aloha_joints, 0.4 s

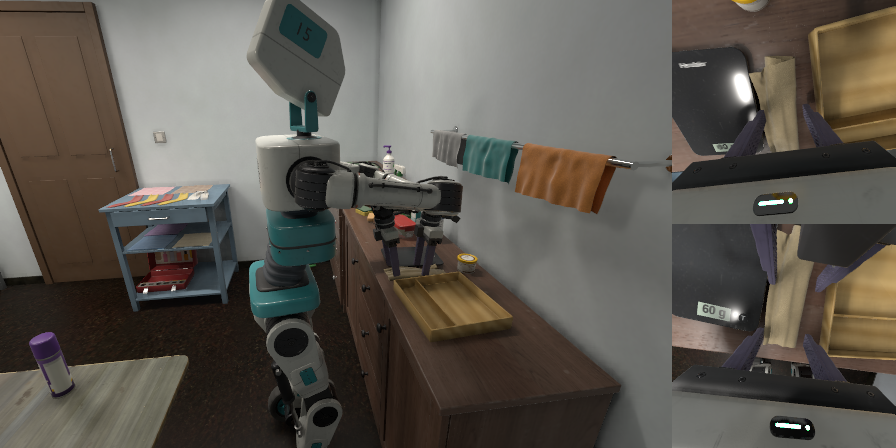R joints 83 10 -106 109 -113 80 -69, 368 3 44, 19 -3 -98, -13 -99 0, 74. L joints 74 3 -89 66 -100 87 56, 469 -18 39, -10 2 -99, -14 -99 -1, 70. Torso joints 396. Base. Camera -86 -929 588, 24 91 -35, 97 -26 -2
[1.292, 0.046, -1.559, 1.151, -1.742, 1.522, 0.976, 0.54, 1.444, 0.179, -1.858, 1.897, -1.980, 1.391, -1.203, 0.58, 0.396, 0.000, 0.000, 0.000]

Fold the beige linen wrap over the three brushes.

[1.280, 0.048, -1.566, 1.145, -1.750, 1.509, 0.969, 0.54, 1.428, 0.169, -1.872, 1.885, -1.998, 1.381, -1.197, 0.58, 0.396, 0.000, 0.000, 0.000]
